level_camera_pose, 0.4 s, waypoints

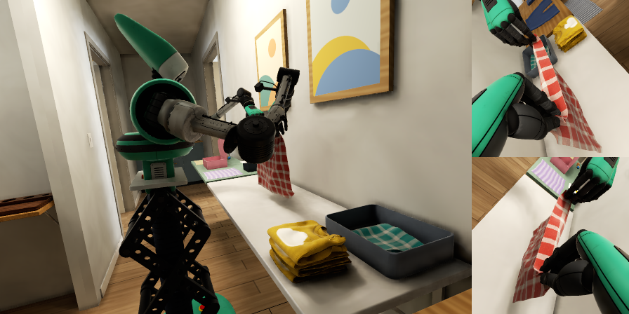R 154 66 908, 2 100 0, -23 1 97, 0, tips 16 41 125, 22 52 126, 5 49 126, -13 47 121, -28 49 109. L 82 66 1139, 1 100 0, -36 0 93, 0, tips 15 -41 125, 21 -53 126, 5 -49 127, -13 -47 122, -28 -49 109. Base. Camera 408, -1 16 99, 100 9 0
R539516477502600500477501597000t500500500i500500500m500500500r500500500l500500500 L521517535501600500464500593000t500500500i500500500m500500500r500500500l500500500 B500500500

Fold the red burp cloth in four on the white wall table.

R536514476501600499477501597000t505540477i496477489m500486492 L518514534500600500464500593000t506461478i498524489m500513493l500499501
